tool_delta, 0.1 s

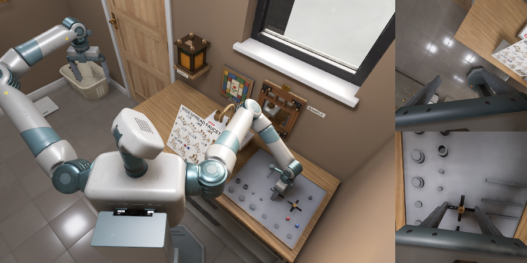R 465 1235 571, 0 100 0, 68 0 74, 83. L -491 765 942, 0 100 0, 100 0 -2, 128. Base. Camera 1279, 2 78 63, 100 -2 0

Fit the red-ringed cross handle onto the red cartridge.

R500501493500500499490 L500500500500500500500 B500500500
